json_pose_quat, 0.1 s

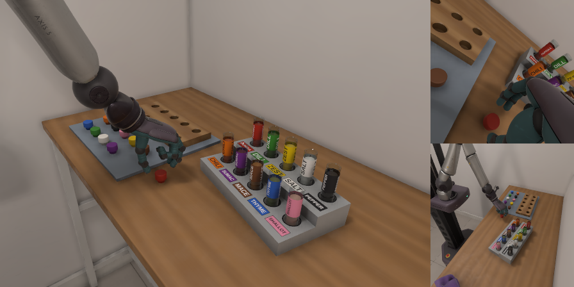R 474 102 48, 0 0 -100, 99 -10 0, 45, tips 15 17 125, 23 76 126, 6 76 125, -10 40 66, -22 40 59. Base. Camera 184 -438 435, 57 67 -48, 77 -64 2
{"arm": {"position": [0.474, 0.102, 0.048], "rotation": [0.002, 0.743, 0.669, -0.001], "gripper": 0.045, "thumb": [0.015, 0.017, 0.125], "index": [0.023, 0.076, 0.126], "middle": [0.006, 0.076, 0.125], "ring": [-0.010, 0.040, 0.066], "little": [-0.022, 0.040, 0.059]}, "base": [0.000, 0.000, 0.000]}

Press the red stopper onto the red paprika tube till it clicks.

{"arm": {"position": [0.475, 0.102, 0.041], "rotation": [0.001, 0.743, 0.669, -0.001], "gripper": 0.038, "thumb": [0.015, 0.022, 0.125], "index": [0.023, 0.070, 0.126], "middle": [0.006, 0.071, 0.125], "ring": [-0.010, 0.040, 0.065]}}
